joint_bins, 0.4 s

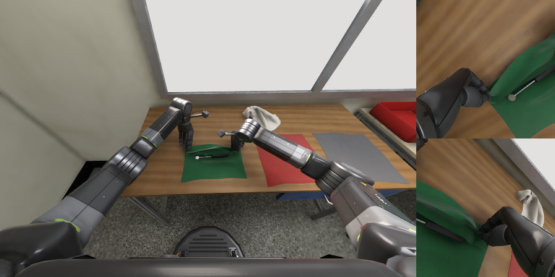R joints 51 33 -65 93 35 -75 54, 514 -138 861, -14 0 -99, 99 2 -14, 0, tips 15 39 125, 22 51 126, 4 48 126, -13 47 121, -27 49 110. L joints 56 8 -44 56 41 -100 28, 514 97 871, -64 2 -77, -77 4 64, 0, tips 13 -42 125, 19 -51 126, 4 -50 125, -13 -47 122, -28 -49 109. Torso joints 356. Base. Head 0 49. Camera 75 -1 1445, 65 0 -76, 0 -100 0

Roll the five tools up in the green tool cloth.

127 130 128 133 125 127 131 0 128 128 128 128 128 128 128 128 128 128 128 128 128 128 128 125 135 123 144 131 129 136 0 128 128 128 128 128 128 128 128 128 128 128 128 128 128 128 127 128 128 128 128 128
